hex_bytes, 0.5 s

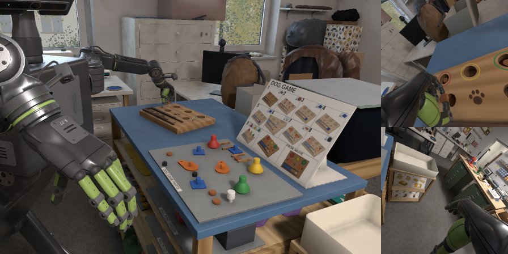R -132 267 366, 0 100 0, 97 0 -25, 96, tips 15 -12 123, 21 106 124, 4 106 125, -13 107 122, -28 104 102. L -100 459 1505, 0 100 -1, -46 -1 -89, 8, tips 18 -29 106, 18 -62 107, 7 -43 69, -10 -41 61, -21 -40 55. Base. Camera 526, 1 36 93, 100 -4 0

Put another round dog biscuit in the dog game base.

7FF8018018008008000008008008008008008008008008008008008008008008007B17C08B780A8097E6EE4800800800800800800800800800800800800800800800800800800
